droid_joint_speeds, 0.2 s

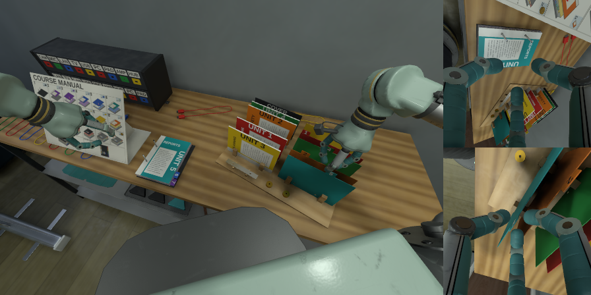R joints 27 81 -23 126 137 -121 131, 307 -392 200, -11 14 -98, 65 -74 -18, 20, tips 0 -18 147, 15 9 147, -16 9 146. L joints 82 58 -79 105 -115 80 35, 546 253 234, 30 -33 -89, 94 25 23, 40, tips 0 28 147, 24 -14 146, -24 -14 146. Torso joints 423. Base. Head -13 52. Camera 98 -18 651, 60 -14 -79, -23 -97 0

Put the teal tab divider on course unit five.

[-0.02, 0.01, 0.01, -0.01, -0.01, 0.01, -0.03, 0.86, 0.000, 0.000, 0.000, 0.000, 0.000, 0.000, 0.000, 0.000, 0.000, 0.00, 0.00, 0.00, 0.00, 0.00, 0.00, 0.00, 0.72, 0.000, 0.000, 0.000, 0.000, 0.000, 0.000, 0.000, 0.000, 0.000, 0.000, 0.000, 0.000, 0.00, 0.00, 0.00]
